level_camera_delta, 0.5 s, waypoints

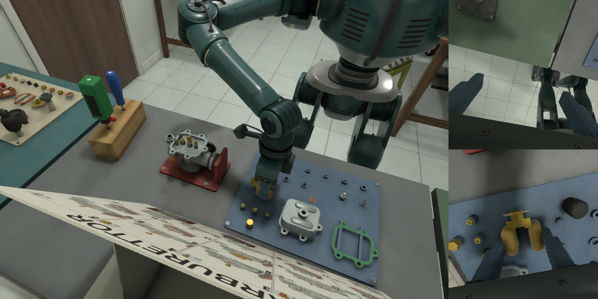R 106 532 380, 0 100 -1, 37 1 93, 52. L 642 256 313, 0 100 0, -93 0 37, 110. Base. Camera 563, 0 73 68, 100 0 0

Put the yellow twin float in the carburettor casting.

R459415519500500500497 L500500500 B500500500
